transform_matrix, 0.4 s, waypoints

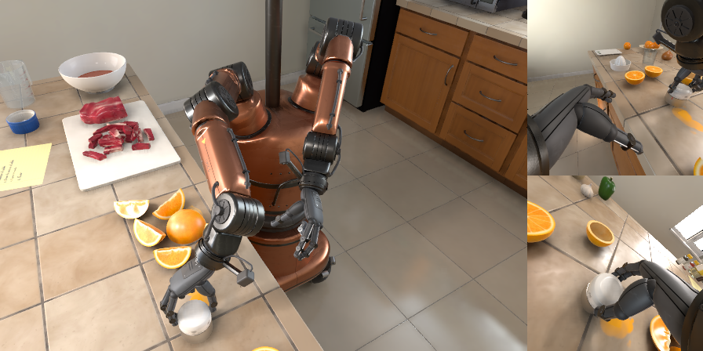R 603 -526 54, 17 -3 -98, -22 -98 -1, 57, tips 12 5 105, 20 74 105, 5 73 105, -9 37 47. L 557 -296 89, 0 -75 -66, -100 -1 0, 81, tips 13 10 103, 20 -89 104, 5 -90 106, -9 -34 55. Camera 999 -594 694, -68 37 -63, 48 88 0
right matrix: 0.961 -0.217 0.173 0.603 -0.215 -0.976 -0.028 -0.526 0.175 -0.010 -0.985 0.054; gripper: 0.057; thumb: 0.012 0.005 0.105; index: 0.020 0.074 0.105; middle: 0.005 0.073 0.105; ring: -0.009 0.037 0.047
left matrix: 0.008 -1.000 0.004 0.557 -0.656 -0.009 -0.755 -0.296 0.755 0.004 -0.656 0.089; gripper: 0.081; thumb: 0.013 0.010 0.103; index: 0.020 -0.089 0.104; middle: 0.005 -0.090 0.106; ring: -0.009 -0.034 0.055

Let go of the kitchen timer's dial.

right matrix: 0.961 -0.217 0.172 0.603 -0.215 -0.976 -0.027 -0.526 0.174 -0.011 -0.985 0.053; gripper: 0.074; thumb: 0.012 -0.005 0.105; index: 0.020 0.082 0.105; middle: 0.005 0.082 0.105; ring: -0.009 0.036 0.051
left thumb: 0.013 0.011 0.104; middle: 0.005 -0.090 0.105; ring: -0.009 -0.034 0.054
